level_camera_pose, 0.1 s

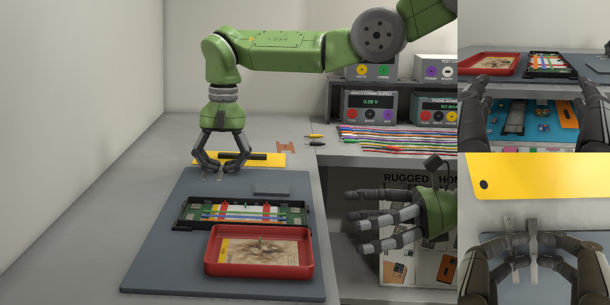R -9 373 1365, -1 100 0, 100 1 -8, 7, tips 18 -11 130, 18 12 131, -18 11 131, -18 -12 131. L 206 351 1009, -98 17 7, 7 0 100, 126, tips 18 74 147, 18 -74 147, -18 -74 146, -18 74 147. Base. Camera 379, 0 24 97, 100 -1 0
R498593591499600500600501492007t500500500i500500500m500500500r500500500 L552588502402517507507500600126t500500500i500500500m500500500r500500500 B500500500

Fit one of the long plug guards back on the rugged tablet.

R498593591500600500600500492000t500503498i500495497m500495497r500505497 L551588502i500501500r500500501
